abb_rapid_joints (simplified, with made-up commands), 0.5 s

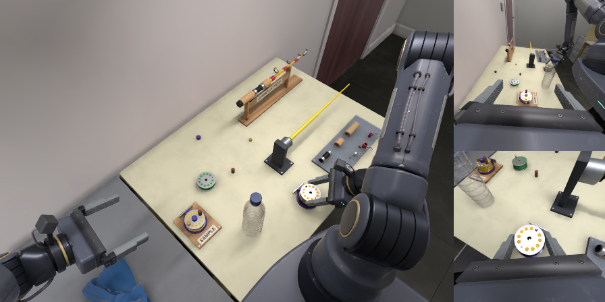R joints 64 48 -21 127 89 53 -19, 235 -361 46, 61 34 -72, 49 -87 0, 61. L joints 7 41 -8 99 54 74 42, 457 86 277, -8 -93 -35, -100 8 2, 110. Torso joints 540. Base. Camera 122 108 882, 41 -40 -82, -73 -69 -2
T_ROB_R: MoveAbsJ [63.5,47.9,-20.9,127.5,89.3,52.7,-19.4], v10, fine, tool0;
T_ROB_R: g_MoveTo 61.4;
T_ROB_L: MoveAbsJ [6.8,41.0,-7.9,98.6,53.7,73.7,41.9], v10, fine, tool0;
T_ROB_L: g_MoveTo 110.0;
Set_torso [540.2];
Set_base [0.0,0.0,0.0];

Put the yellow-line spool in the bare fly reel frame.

T_ROB_R: MoveAbsJ [64.2,50.6,-20.3,126.0,90.6,52.8,-20.8], v30, fine, tool0;
T_ROB_R: g_MoveTo 57.0;
Set_base [0.2,0.0,0.0];
